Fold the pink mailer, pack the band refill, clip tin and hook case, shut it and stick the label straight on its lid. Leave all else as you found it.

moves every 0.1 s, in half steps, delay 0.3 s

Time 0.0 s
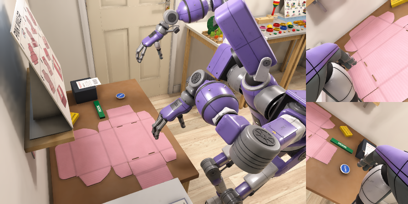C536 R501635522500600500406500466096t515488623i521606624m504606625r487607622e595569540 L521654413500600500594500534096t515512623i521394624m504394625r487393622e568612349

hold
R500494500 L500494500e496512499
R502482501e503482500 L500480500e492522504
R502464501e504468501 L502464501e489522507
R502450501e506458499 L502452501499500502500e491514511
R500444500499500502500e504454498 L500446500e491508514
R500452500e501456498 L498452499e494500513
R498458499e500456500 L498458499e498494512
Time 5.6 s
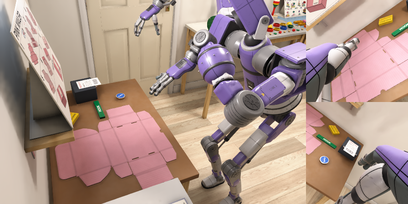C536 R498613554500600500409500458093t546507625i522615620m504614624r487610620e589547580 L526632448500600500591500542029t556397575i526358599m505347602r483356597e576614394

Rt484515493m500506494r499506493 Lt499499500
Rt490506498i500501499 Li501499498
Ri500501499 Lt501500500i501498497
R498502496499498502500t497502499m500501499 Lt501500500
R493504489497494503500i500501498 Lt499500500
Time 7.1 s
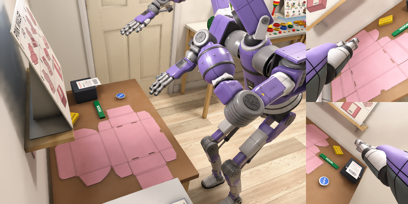C536 R488616541484598485420479443029t556604574i526641600m504653602r482645597e580553586 L526632448500600500591500542030t555396574i527356597m505347602r483356597e576615394

R445526476487504528500i500501499e455564530
R443536487491510526500i500502497e453572529
R446548497495516522500e457578527
R450562508499522514500t500499500e458588525
R457578521496530499500t501499500i500499500e465594523
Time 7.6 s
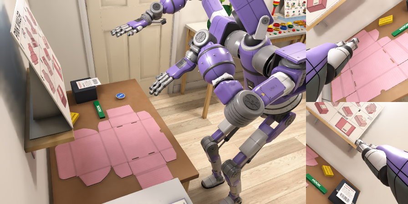C536 R473620531463588471432453444028t556604574i527641599m504653602r482645597e569566593 L526632447500600500591500542030t555396574i527356597m505347602r483356597e576614394

R469582529484538479500t500500501i500499500e474590520
R483582527469542462500i501503496e480586515
R498584519461542453500e485582511
R511592509460538444500e491580508
R519594505474526447500e489586504
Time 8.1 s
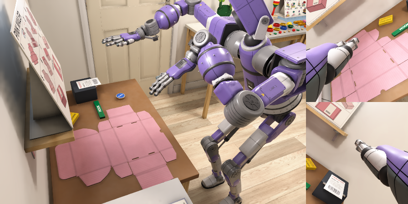C536 R461636535453585476423447464028t556604574i526639602m504653602r482645597e559588599 L526632447500600500591500542030t555396574i527356597m505347602r483356597e576615394

R514588511500508459500i500503496
R505566509523486478500i500499500
R507564504534470484500i500503496e475568480
R509552489533460485500e472562474
R514544473530452486500e467556468
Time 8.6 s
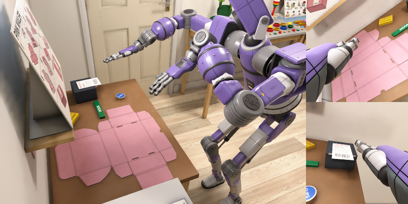C536 R464659538484592464402481497028t555604575i527641601m504653602r482645597e556609600 L526632448500600500591500542030t555396574i527356597m505347602r483356597e576614394

R517536460526446488500e464550462
R519526448522440489500e460542457
R521518442519434490500i500499500e458534453
R522508438515432494500i500503496e458528450
R522498435511430496500e458518450
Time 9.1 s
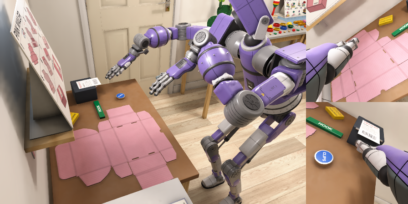C536 R468673534505599489409500459028t555604575i526641600m504653602r482645597e548625593 L526632448500600500591500542030t555396574i527356597m505347602r483356597e576615394

R522492438508432499500
R521486440506432499500
R519482443504436501500e465504451
R518478447502440504500i500499500e467496455
R517476451499444504500i501503496e471490460
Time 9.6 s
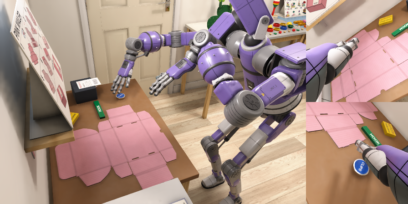C536 R474675519512599507448512416028t555604575i526641601m504653602r483645597e538632581 L526632447500600500591500542030t555396574i527356597m505347602r483356597e576615394

R514476457499448504500
R511478465499456504500
R513480469499462504500
R510482475499468502500i500499500
R508484481499474502500i500503497e487488481
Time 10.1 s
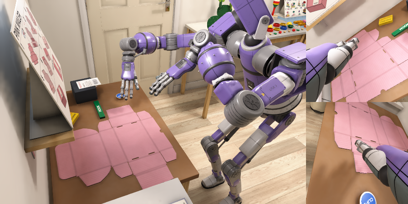C536 R478669506503599513497513401028t555604575i526640601m504653602r483645597e530631569 L526632447500600500591500542030t555396574i527356597m505347602r483356597e576614394

R503490487499484502500
R502494494499492502500
Ri500500499
Ri500500499
hold
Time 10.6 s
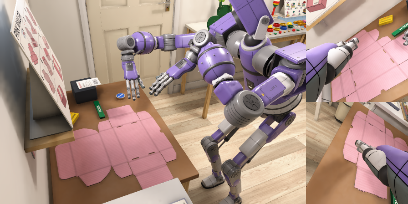C536 R480665500497599512523512404029t555604575i527641600m504653602r483645597e526630563 L526632447500600500591500542030t555396574i527356597m505347602r483356597e576615394

Ri500503496
L500504500
L500524497497502503500e511502486
L500550497496506507500e522502477
L498580493494510513500e535506464
L499602492494514516500e540528463
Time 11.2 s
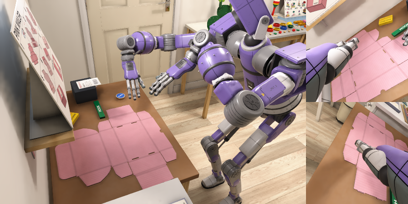C536 R480665500497599512525512404028t555604575i526640601m504653602r483645597e526630563 L526632448500600500591500542030t555396574i527356597m505347602r483356597e576615394

L499616489493514518500e544554466
L498618490495514519500e545572477
L498618490495514519500e548582485
L499614489496514517500e551576488
L500596490496512515500e544558490
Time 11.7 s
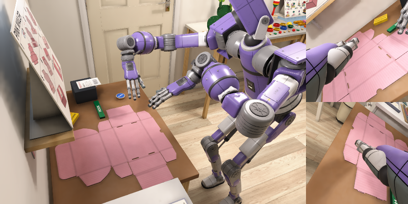C536 R480665500497599512525512404028t555604575i526640601m504653602r483645597e526630563 L525654445488599496594512533030t556396574i527356597m505347602r483356597e584620387

L499566494498508512500e531534494
L500536497499504507500
hold
hold
L500500500
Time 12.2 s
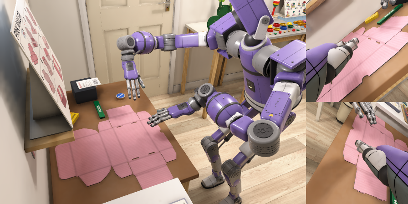C536 R480664500497599512525512404028t555604575i526640601m504653602r483645597e526629563 L525679443474596494594526522030t556396574i527356597m505347602r483356597e595636384

L498502499
L493512499
L488526498499500502500
L480550496499502504500
L475564495498502506500
L483560496499500504500e501526511
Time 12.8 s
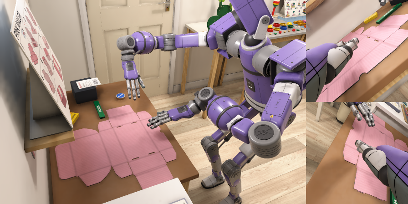C536 R480665500497599512525512404028t555604575i526640601m504653602r483645597e526629563 L524682443473596494594528521030t556396574i527356597m505347602r483356597e596637384

L491542498
L496532499
L503530503
L523520513
L544512526r500501502
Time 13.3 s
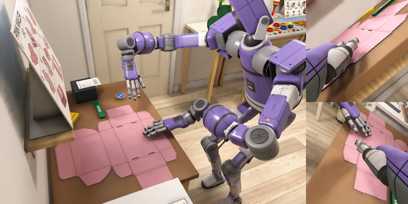C536 R480665500497599512525512404028t555604575i526640601m504653602r483645597e526630563 L519695442470595493593531521030t556396574i527356597m505347602r483356597e596644386

L556508536m500504504r500501502e509514505
L559506535m500504505r500501502e506514508
L559506535m501505506r500503503e505518509
L555504534i500503503m501504505r500503504e505520509
L539494525m501506507e501510506
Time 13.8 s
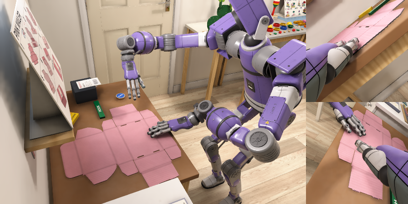C536 R480665500497599512525512404028t555604575i526640601m504653602r483645597e526630563 L526698446468595493592533521032t556396574i527354594m504344598r482353595e599648388

L523482516501502496500i500504504m501506507r501503504
L518470520500504497500m501505506
L523460532500504500500i500500501r500501500
L525466536500504500500i500498499m500499499r500499499
L523480532500504500500m500497497e483506517
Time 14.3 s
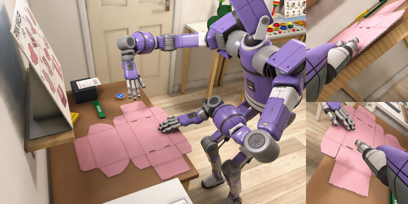C536 R480665500497599512525512404028t555604575i526640601m504653602r483645597e526630563 L537696453469595493593532521029t556396574i527357597m504347602r482356598e599651390

L515492520m499497496r500499499e490502510
Li500498498
hold
hold
R501508480500492500500 L508502512499500502500
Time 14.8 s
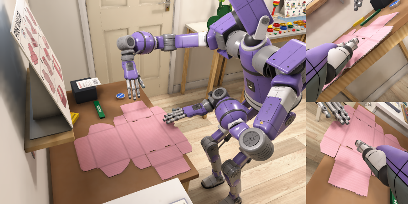C536 R480665500497599512525512404028t555604575i526640601m504653602r483645597e526630563 L542690460468595494593532517029t556396574i527356597m505347603r482355598e596652393

R503514456498486499500 L521504528
R504524426498476499500 L539508550500502503500
R507530407498470499500 L549514563500502503500e486542555
R509534394496466499500 L545526558500502503500e490540554
R509534394496468499500 L531538538500500503500e501532537
